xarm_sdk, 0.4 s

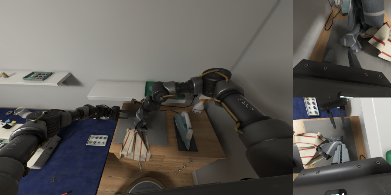R 550 6 1086, 40 35 -85, 92 -13 38, 2. L 611 115 966, 10 -85 -52, -90 14 -40, 39. Base. Head -5 45. Camera 132 -7 1645, 70 -6 -71, -9 -100 0
right.set_servo_cartesian([550.4, 5.8, 1086.0, 155.9, -22.1, 91.1])
right.set_gripper_position(13)
left.set_servo_cartesian([611.1, 115.1, 966.0, -142.1, -49.1, -129.4])
left.set_gripper_position(299)
base.move(0.0, 0.0, 0.0)
head.move(-5.0, 45.1)

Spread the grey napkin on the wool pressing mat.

right.set_servo_cartesian([546.8, 6.5, 1093.0, 157.0, -22.2, 90.7])
right.set_gripper_position(22)
left.set_servo_cartesian([611.6, 115.1, 966.1, -141.6, -48.9, -129.7])
